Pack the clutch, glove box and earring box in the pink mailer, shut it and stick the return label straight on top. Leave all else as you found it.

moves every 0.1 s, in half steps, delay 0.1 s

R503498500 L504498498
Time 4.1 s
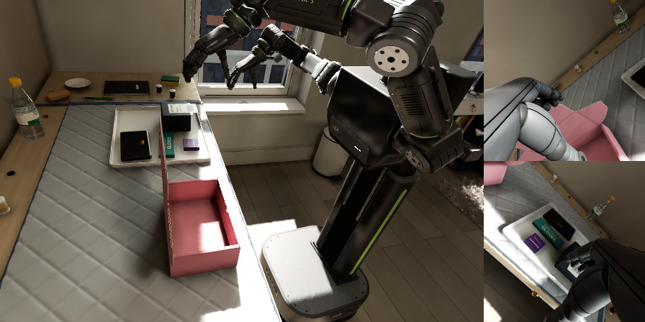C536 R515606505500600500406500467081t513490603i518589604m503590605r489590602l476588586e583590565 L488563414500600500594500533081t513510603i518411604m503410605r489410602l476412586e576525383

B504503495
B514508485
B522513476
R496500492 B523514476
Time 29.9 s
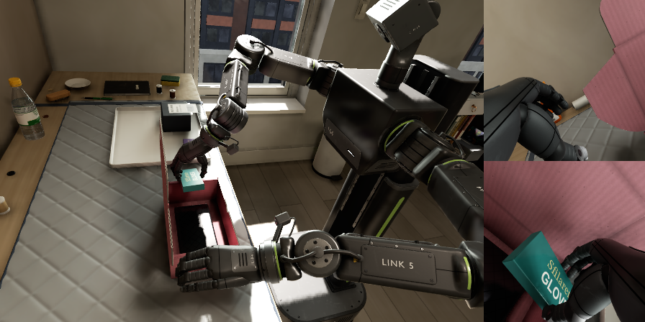C536 R483629395500600501404500473049t513509604i518571605m503568605r489564602l477566591e514568476 L496613318445582514582552523053t512494605i518428605m503428605r490427602l477426592e613575306

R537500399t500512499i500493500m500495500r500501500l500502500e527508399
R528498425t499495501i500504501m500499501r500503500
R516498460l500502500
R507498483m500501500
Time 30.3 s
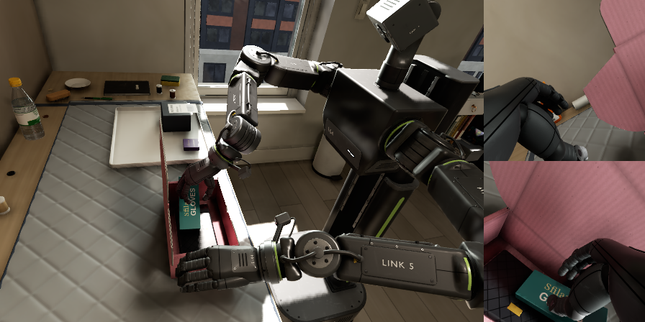C536 R489629376500600501404501473031t513520604i518562605m503565605r489565602l477568592e518570457 L496613317445582514582552524053t512494605i518428605m503428605r490427602l477426592e613575306

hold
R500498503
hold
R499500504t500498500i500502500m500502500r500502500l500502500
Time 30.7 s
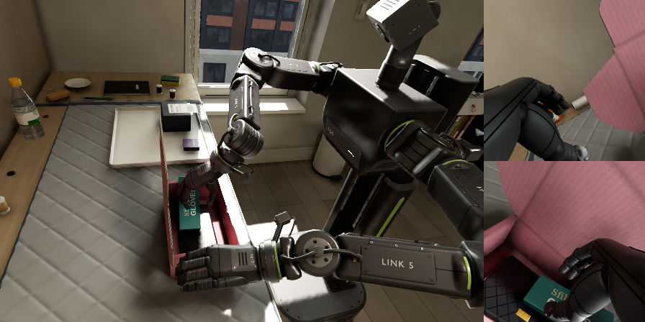C536 R490629373500600500404500473041t513513605i518566606m503566605r489567602l477568592e519570455 L496613318445582514582552523053t512494605i518428605m503428605r490427602l477426592e613575306

R494504513506502502500t500492500i500507500m500508500r500508500l500507500
R490508522512504504500t500487500i500513500m500513500r500513500l500511498
R485510529515506506500t500487500i500513500m500513500r500512500l500510497e500512493
R484512530517506507500i500508499m500508500e499520494
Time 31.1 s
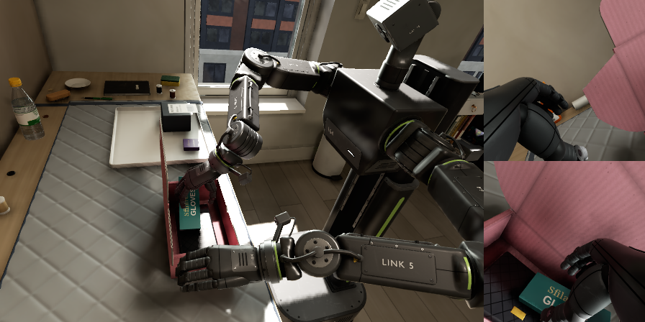C536 R489630376499600504403500475061t512503605i518577606m503576605r489577602l477578591e519570455 L496613318445582514582552523053t512494605i518428605m503428605r490427602l477426592e613575306

R484514530517506507500r500503500e499522494
R484516530517506507500e499526494
R485518529517506507500e500526493
R487522525515506506500e502520490
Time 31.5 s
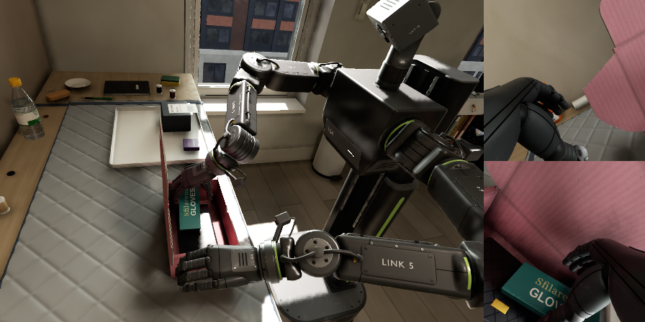C536 R485633381495599515402498478072t512497605i518582605m503582605r489582602l477582589e519573455 L496613318445582514582552523053t512494605i518428605m503428605r490427602l477426592e613575306

R492528521e500520493
R496534517506502502500t500502500i500496500m500497500r500498500l500490503e500524497
R497538515t500504500i500494500m500495500r500496500l500487503e497530500
R498538513i500494500m500495500r500496500
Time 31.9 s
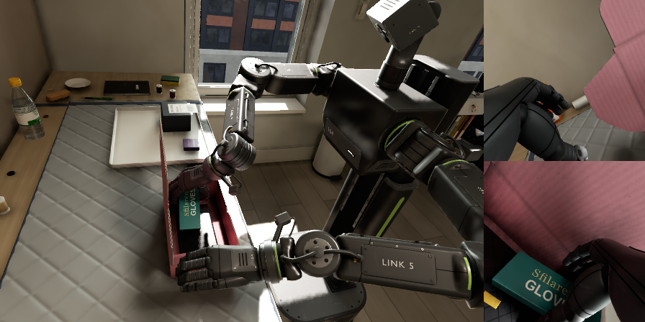C536 R484638384494598521402498480069t512498605i518579605m503580605r489581602l477576591e519577454 L496613318445582514582552523053t512494605i518428605m503428605r490427602l477426592e613575306

R499524509t500503500i500494500m500495500r500496500l500494500
Rt500503500i500494500m500495500r500496500l500495500
Rt500503500i500494500m500495500r500495500l500499500
Rt500503500i500494500m500495500r500495500
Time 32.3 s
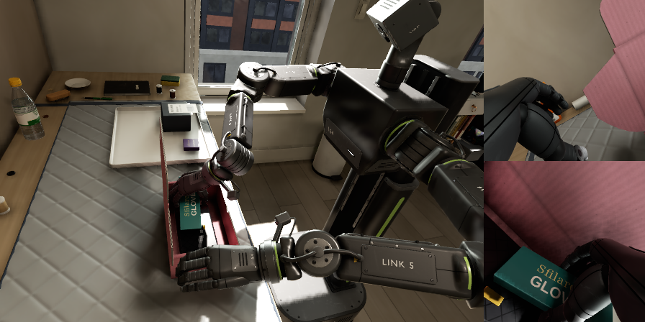C536 R483642385493597521402498480059t513502605i518573605m503574605r489576602l477569591e518580455 L496612318445582514582552523053t512494605i518428605m503428605r490427602l477426592e613575306

Rt500503500i500498501m500495500r500495500
R502498501t500498500i500501500m500495500r500495500
R505488496497500500500m500498500r500495500
R509480487491500499500t500504500i500497500m500500499r500494500
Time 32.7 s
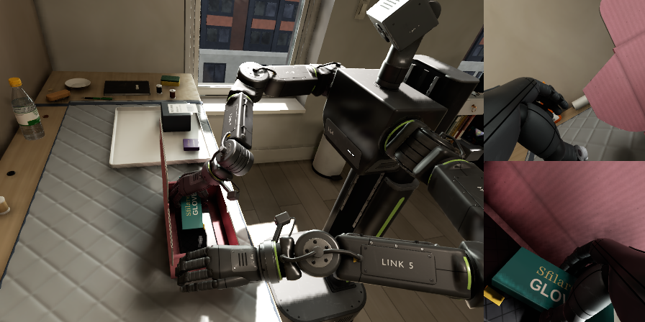C536 R483643385494597521402498480054t512502605i518570605m503569605r489569602l477569591e518580455 L496613318445582514582552523053t512494605i518428605m503428605r490427602l477426592e613575306

R516482474477496494500t500510500i500494500m500499500l500499500e499480504
R523492467464494489500t501514500i500493500m500498500r500498499e493486520
R525510464453492487500t501512499i500494499m500496500r500498499l500498500e488506531
R524522466450492484500t500510498i500493499m500494499r500498500e486542541
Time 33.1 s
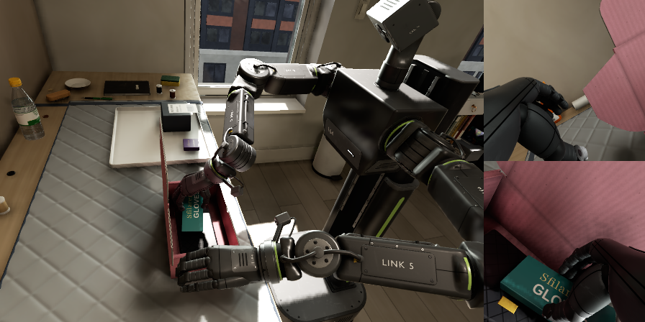C536 R485640381496599511402498478043t513510605i518565605m503567605r489565602l477568591e518578456 L496613318445582514582552523053t512494605i518428605m503428605r490427602l477426592e613575306

R519534472456492486500t500509498i500492499m500492499r500499500
R514542480464494489500t500507499i500493500m500493500l500498500
R510548490477496491500t500506500i500494500m500494500
R505550496t500504500r499500501
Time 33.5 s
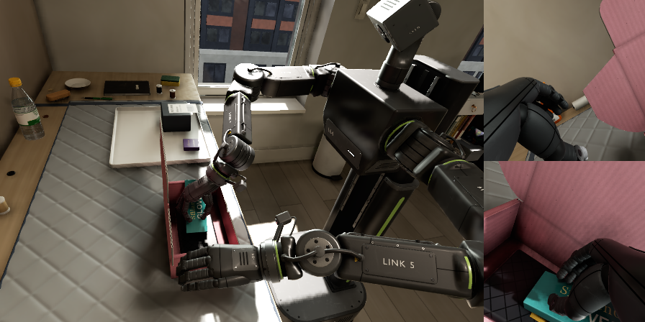C536 R489644374503599484403498474023t513522603i518556604m503559604r490565600l477566591e516584462 L496612318445582514582552523053t512494605i518428605m503428605r490427602l477426592e613575306

R504542501495500494500t500496501i500504501m500504502r499502501l500501500
R504534505t499483502i500518502m499515505r500509501l500508500
Rt498475502i500525501m499524507r500513501l499514498
R500528510t497474501i500520500m499527507r500511500l500511499
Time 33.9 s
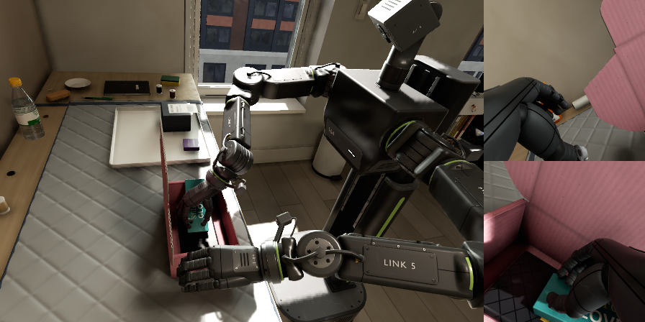C536 R490647372505597478404498473027t516520604i518564606m504554599r489572602l477571592e515588463 L497612318444582514582552523053t512494605i518428605m503428605r490427602l477426592e612575306

Rt495476499m499530507
Rt497488498m498529507
Rt499499499i500501499m498535505l500501500
R493524507t500502500i500502499m497539504r500502500l499503499
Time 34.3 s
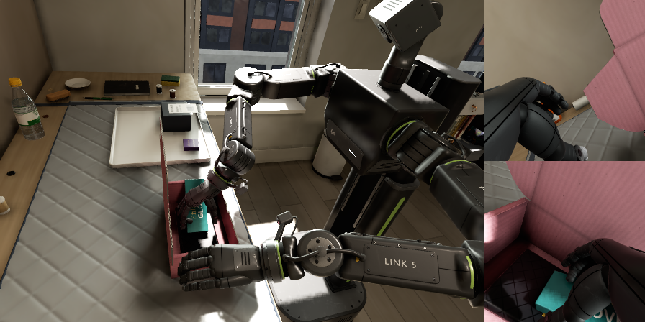C536 R491647372505597478404498473061t512495604i518579606m505559599r489580602l477579590e515588463 L497612318444582514582552523053t512494605i518428605m503428605r490427602l477426592e612575306

R494510508t500500501i500503500m497540503r500503500l499503498
R496490509i500503500m496537500
R502462504504500498500m498506500
R510444507510502502500m500487503e501458488
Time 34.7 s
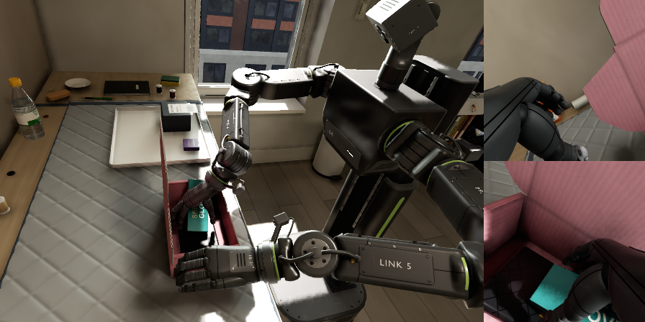C536 R489647373506597478404500473081t512496605i518582605m502601602r489583602l477581590e515588464 L495613318445582514583551523053t512494605i518428605m503428605r490427602l477426592e612575306

R508448513529502508500m501483504
R502464521545504512500
R494476525557506513500m501495500
R496482527558506514500
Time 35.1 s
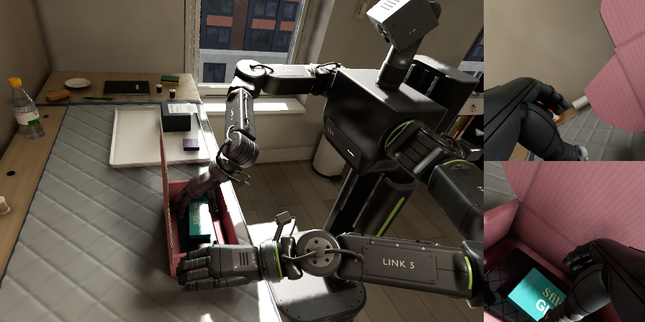C536 R490640376501600496403500475075t512496605i518583605m503584606r489583602l477580590e516581460 L496612318445582514582552523053t512494605i518428605m503428605r490427602l477426592e613575306

R497484525556506515500e537458423
R497486525551504514500e544444423
R497488518535504510500
R499490512518502505500
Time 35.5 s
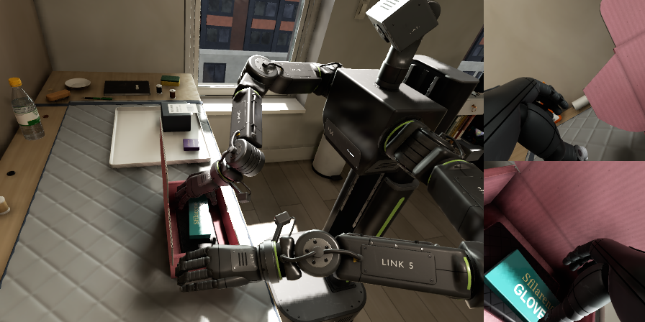C536 R489637381493595529402500478074t512496605i518583605m504583605r489583602l477580590e522573448 L496612318445582514582552523053t512494605i518428605m503428605r490427602l477426592e613575306

R501496506
hold
R500500503
hold
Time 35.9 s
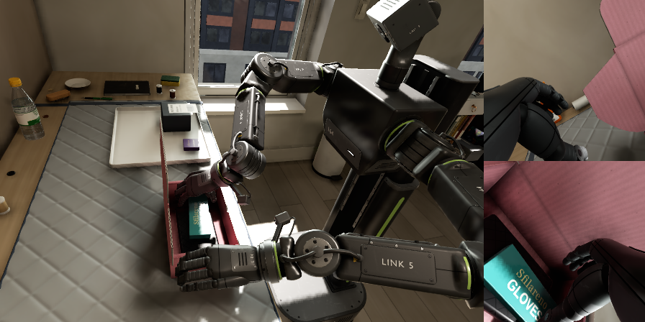C536 R488636382492594534402499479074t512496605i518583605m504583605r489583602l477581589e524570445 L496613318445582514582552523053t512494605i518428605m503428605r490427602l477426592e613575306

hold
Rl500502499
R501500506
hold
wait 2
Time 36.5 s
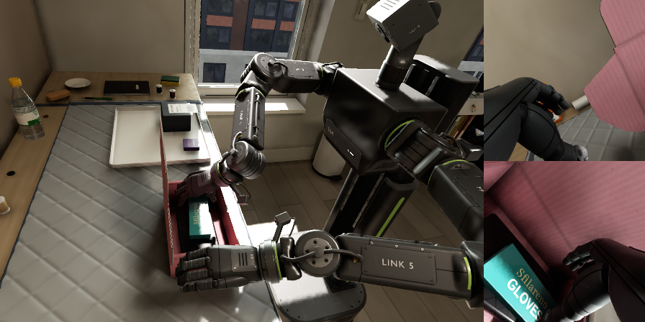C536 R488637382492594534402499479074t512496605i518583605m504583605r489583602l477581589e524570445 L496613318445582514582552523053t512494605i518428605m503428605r490427602l477426592e613575306

R502498501
hold
R502506504490502498500
R506518509473504493500e473526542
R508532513457506492500e460540567
R507540515449508489500e462534571
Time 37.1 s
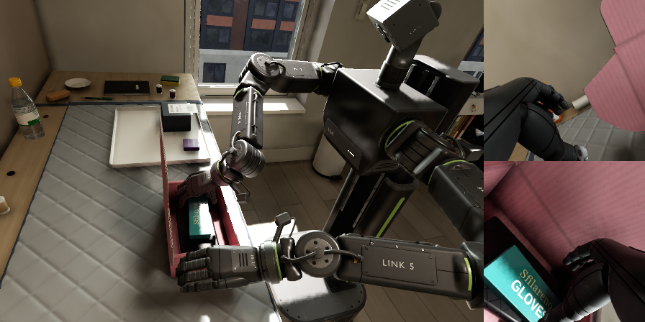C536 R489638382494596528402499479074t512496605i518583605m504583605r489583602l477582589e522571447 L496613318445582514582552523053t512494605i518428605m503428605r490427602l477426592e613575306

R506544512455506491500e475520553
R507544507470504494500e487518530
R507542505485502497500t500503499i500495500m500495500r500495500l500495502e494524513
R503540502e499524502
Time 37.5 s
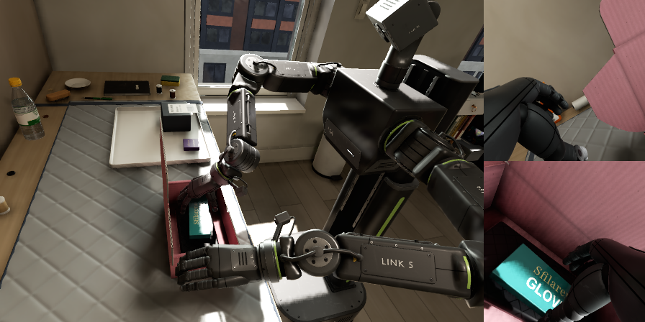C536 R490646383499600502401500483074t512496605i518582605m504582605r489583602l477581589e517576458 L496612318445582514582552523053t512494605i518428605m503428605r490427602l477426592e613575306

R500532503t500503499i500495500m500495500r500495500l500495502
R500518503t500505500i500495500m500495500r500495500l499495501
Rt500506500i500495500m500495500r500495500l499495500
Rt500506500i500495500m500495500r500495500
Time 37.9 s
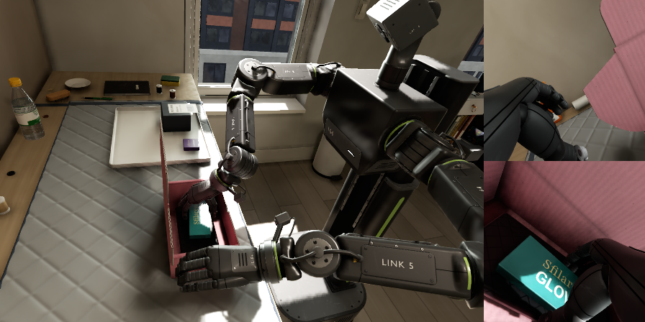C536 R490652383500600500401500484062t512501604i518575605m504576605r489575602l477573592e517579458 L496613318445582514582552523053t512494605i518428605m503428605r490427602l477426592e613575306

Rt500506500i500495500m500495500r500495500l500496500
Rt500506500i500495500m500495500r500495500l500495500
Rt500501500i500499500m500495500r500495500l500495500
R502496501m500495500r501500500l500496500
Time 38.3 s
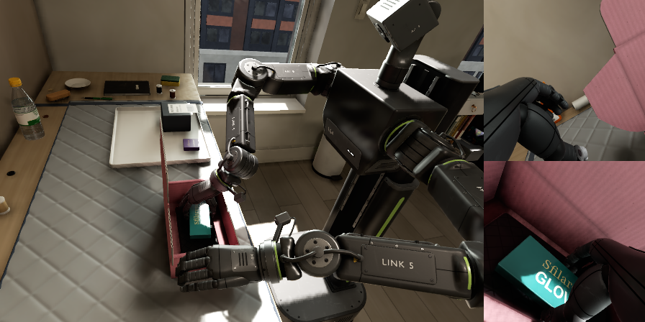C536 R490652383500600500401500484052t513506604i518571605m504571605r489570602l477567592e517579458 L496613318445582514582552523053t512494605i518428605m503428605r490427602l477426592e613575306

R502492497t500505500i500498500m499500500r501500500l500501500
R502488490500498500500t500512500i500496500r500499500l500503500
R502488477500492500500t500516500i500494500m500499500l500502500
R500490466500488500500i500493500m501497500
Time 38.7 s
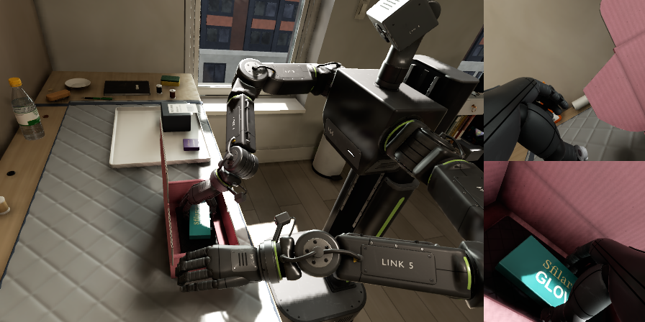C536 R490651382500600500401500483051t513507604i518571605m503571605r489570602l477567592e517579457 L496613318445582514582552523053t512494605i518428605m503428605r490427602l477426592e613575306

R497494459500484500500t500513499i500492499m501495499l500499500e508522479
R498500464498486499500e507536483
R500506476497490500500e504538491
R501510488t500506500i500496500m500498500r500499500e503528495
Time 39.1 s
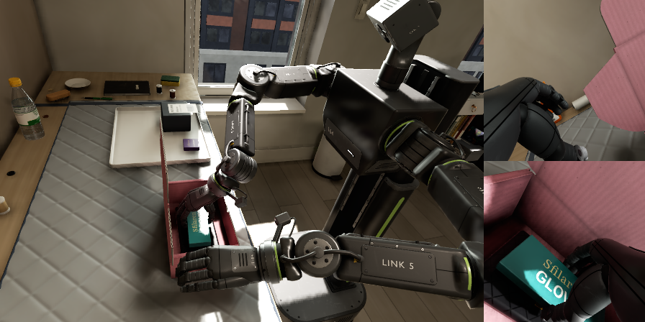C536 R490650375501600501403501475050t513507605i518570605m504570605r489570602l477567592e518582454 L496613318445582514582552523053t512494605i518428605m503428605r490427602l477426592e613575306

R502508497499498502500t500501500i500501500m500501500r500501500e502524497
R502504501t500499500i500502500m500502500l500502500e501520498
Rt500499500i500502500m500502500r500502500l500503500e501510498
Rt500499500i500502500m500502500r500503500l500503500
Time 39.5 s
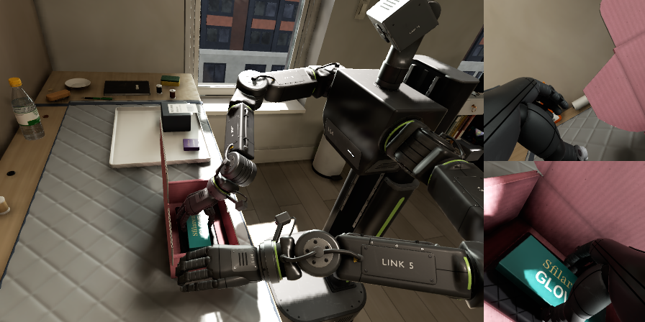C536 R490651374500600500404500473054t513506605i518572605m504572605r489571602l477568592e519586454 L496613318445582514582552523053t512494605i518428605m503428605r490427602l477426592e613575306

Rt500498500i500503500m500503500r500503500l500503500
Rt500494500i500507500m500508500r500508500l500510498
Rm500508500l500510498
Rm500508500
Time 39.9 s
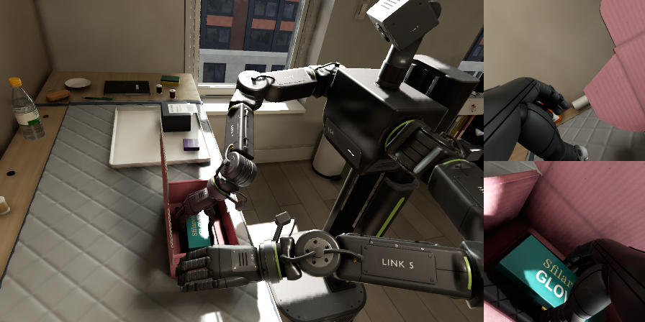C536 R490652374500600500404500473063t513502605i518578605m504577605r489577603l477576591e519586454 L496613318445582514582552523053t512494605i518428605m503428605r490427602l477426592e613575306

hold
R503488502
R505462503e497494505
R507432505m500499500e494474508
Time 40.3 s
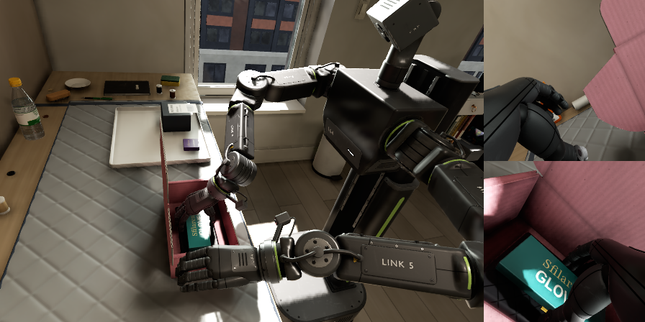C536 R490651374500600500404500473069t513499605i518580605m503583605r489580602l477580590e519586454 L496613318445582514582552523053t512494605i518428605m503428605r490427602l477426592e613575306

R508404506m500497500e496444509
R505394521t500496500i500503500m500501500r500504500l500503499e495416521
R497404549e492408543
R486428583m500502500e486424573
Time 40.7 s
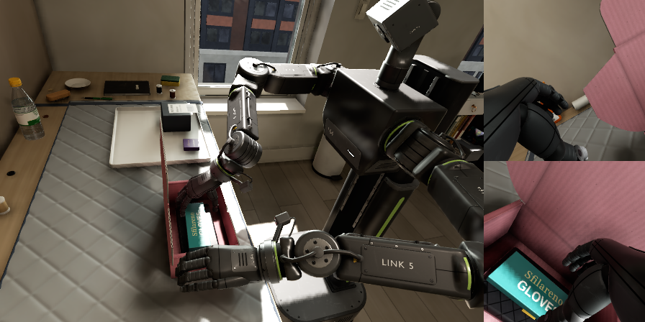C536 R491635375500600500404500473072t513497605i518582605m504582605r489582603l477581589e518578456 L496613318445582514582552523053t512494605i518428605m503428605r490427602l477426592e613575306

R474462614i500501500e481452604
R466486632e481476621
R463500640e487490627
R462504642e495494629
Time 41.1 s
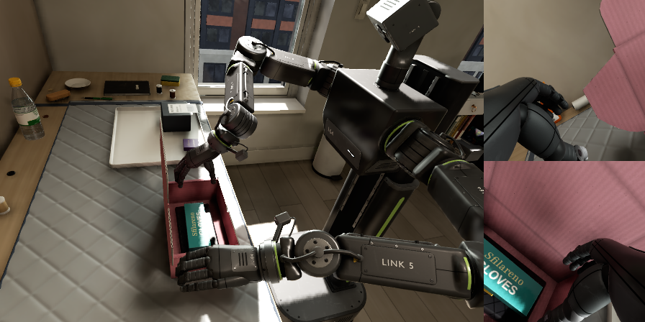C536 R486628394499600499404499473075t513495605i518583605m503583605r489584602l477582589e515567473 L496613318445582514582552523053t512494605i518428605m503428605r490427602l477426592e613575306

R463504643
R463504643
R466506642
R469510642501502498500
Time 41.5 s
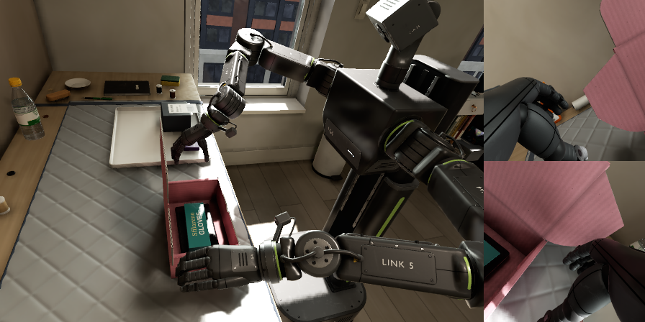C536 R479629419500600499404499473075t513495605i518583605m503583605r489584602l477582589e515567496 L496613318445582514582552523053t512494605i518428605m503428605r490427602l477426592e613575306

R475514641
R482520641501504498500
R489524641500506500500
R493528642502506501500
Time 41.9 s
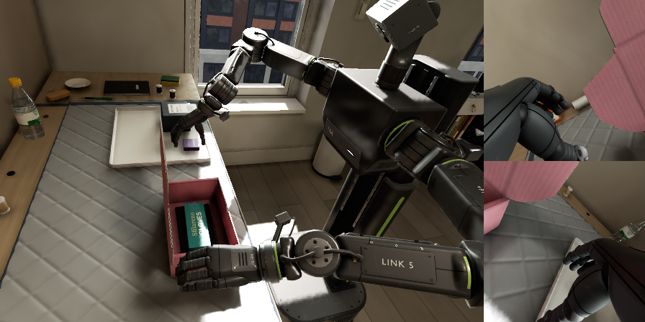C536 R475632443500600499403500475075t513495605i518583605m503583605r489584602l477582589e521570517 L496613318445582514582552523053t512494605i518428605m503428605r490427602l477426592e613575306

R493528639502506501500e564520594
R495526626503506500500
R496520600
R498514569
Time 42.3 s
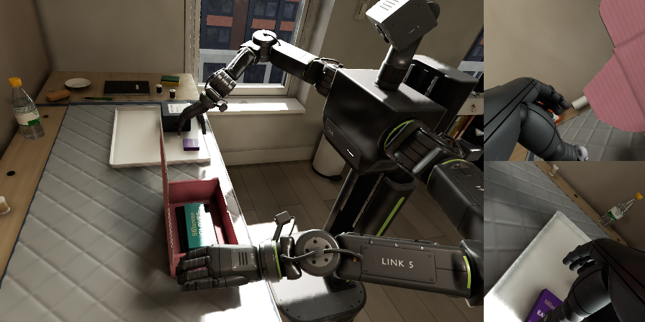C536 R473637466500600500402500478075t513495605i518583605m503583605r489584602l477582589e532574535 L496612318445582514582552523053t512494605i518428605m503428605r490427602l477426592e613575306

R499506536500502500500
hold
hold
hold
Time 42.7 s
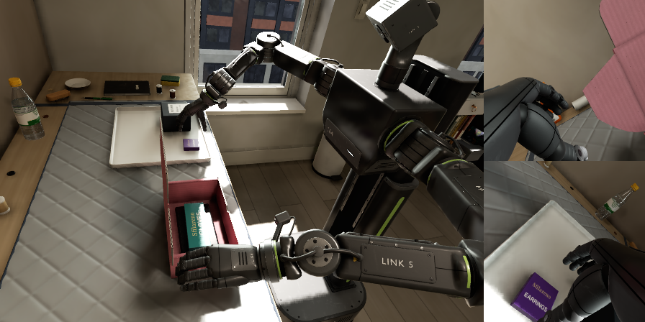C536 R473638473500600500402500479075t513495605i518583605m503583605r489584602l477582589e537576540 L496612318445582514582552523053t512494605i518428605m503428605r490427602l477426592e613575306

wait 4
R500518500
R498540499
R497558500
R497560500
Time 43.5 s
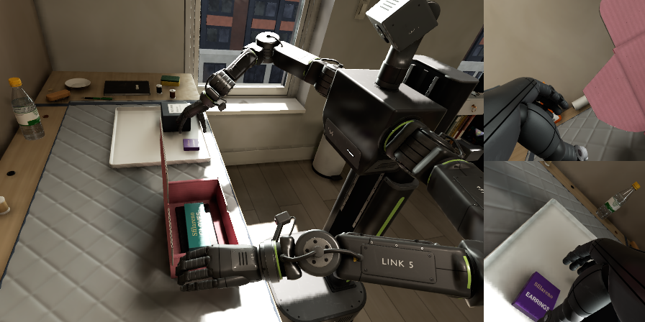C536 R473641473500600500402500479075t513495605i518583605m503583605r489584602l477582589e536577539 L496612318445582514582552523053t512494605i518428605m503428605r490427602l477426592e613575306

R499554502
R500546500t500502500i500496500m500497500r500498500l500497501
R502540501t500504500i500494500m500495500r500496500l500495502e490510490
R502534501t500504500i500494500m500495500l500495502e490506490
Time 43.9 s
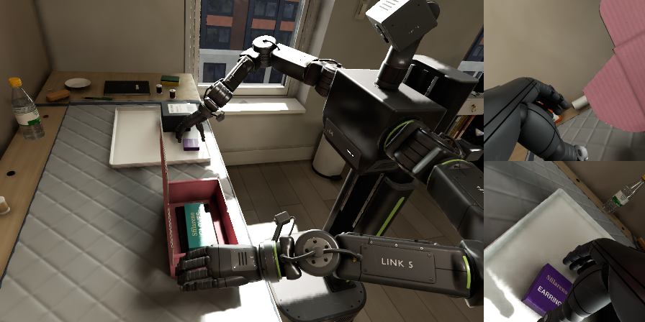C536 R472650473500600500402500479075t513495605i518583605m503583605r489584602l477582589e534581538 L496613318445582514582552523053t512494605i518428605m503428605r490427602l477426592e613575306

R502522501t500504500i500494500m500495500r500496500l499495501
Rt500504500i500494500m500495500r500496500l499495500
Ri500494500m500495500r500496500
Rt500503499i500494500m500495500r500496500
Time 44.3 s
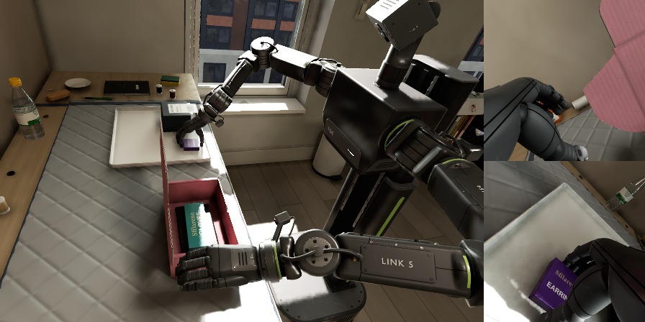C536 R472655473500600500402500479063t513501605i518575605m504577605r489579602l477573592e533582536 L496612318445582514582552523053t512494605i518428605m503428605r490427602l477426592e612575306

Rt500503499i500495500m500495500r500496500l500497500
R502494501t500499500i500500501m500495500r500496500l500495500
R502476501i500501500m500495500r500495500l500495500
R503454500t500507501i500498500m500501500r500492500l500499500
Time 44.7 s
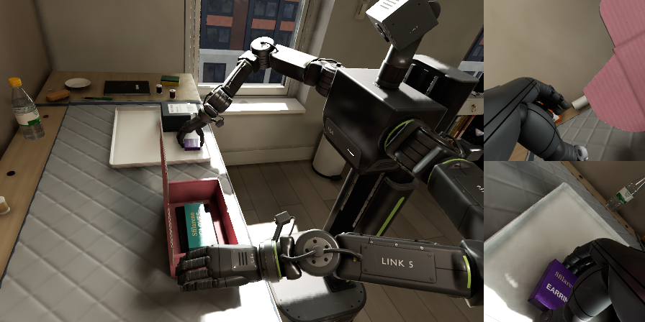C536 R472655473500600500402500479056t513502604i518570605m504570605r489573602l477568592e533582536 L496612318445582514582552523053t512494605i518428605m503428605r490427602l477426592e613575306

R504434491t500514500i500495499m500501500
R508426474t500518500i500493500m500499500r500497500
R517432444500498500500t500516499m500497499r501498499
R526442411500496500500t499514499i500492499e463468455
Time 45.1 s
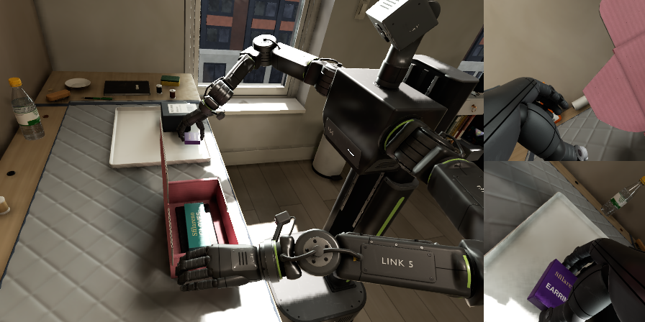C536 R473646471500600500402500479054t514504605i518570605m504571605r489569603l477567592e534579538 L496612318445582514582552523053t512494605i518428605m503428605r490427602l477426592e613575306

R532450388500494500500
R534454378500494500500m500497500r500498500
R537456374500494500500i499493500
R537458374e449470406
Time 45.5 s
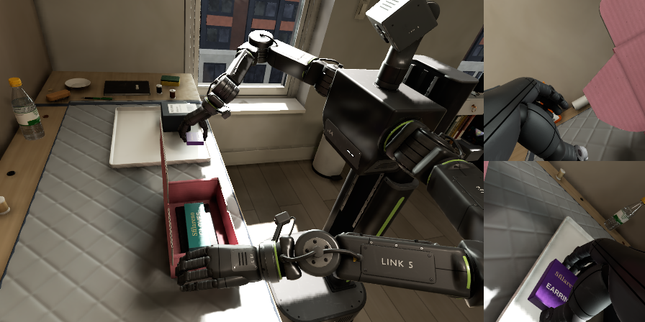C536 R477637454500600500403500477053t513504604i518569605m504570605r490570602l477567592e527574528 L496613318445582514582552523053t512494605i518428605m503428605r490427602l477426592e613575306

R535466373500496500500
R532472371498496499500
R527484367
R522490367e468494375
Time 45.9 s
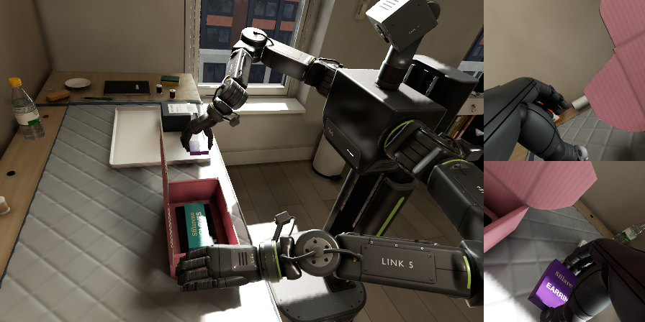C536 R482631434500600501403500475053t513505604i517570605m503571605r489570602l477567592e518569511 L496612318445582514582552523053t512494605i518428605m503428605r490427602l477426592e613575306

R521496366e479482363
R521498366e491476359
R518498366e500488361
R518498366e508502366
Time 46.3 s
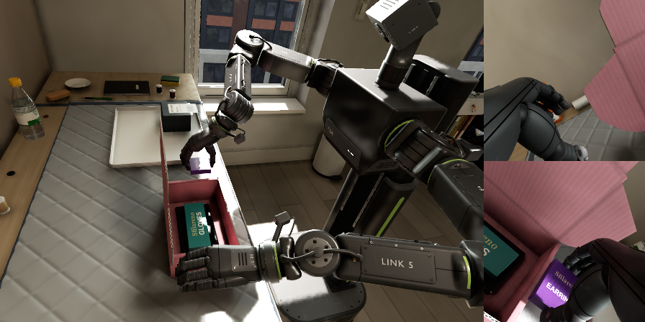C536 R486630407501600500404501474053t513505604i517570605m503571605r489570602l477567592e514566488 L496613318445582514582552523053t512494605i518428605m503428605r490427602l477426592e613575306

R518498369499500502500e516514369
R517498375e524518375
R515498398
R511498425
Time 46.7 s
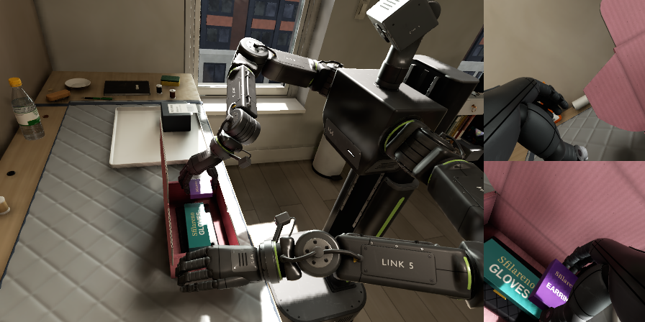C536 R489629384501600501403501474053t513505604i517570605m503571605r489570602l477567592e516567464 L496613318445582514582552523053t512494605i518428605m503428605r490427602l477426592e613575306

R506498460
R500498486
hold
R500498503
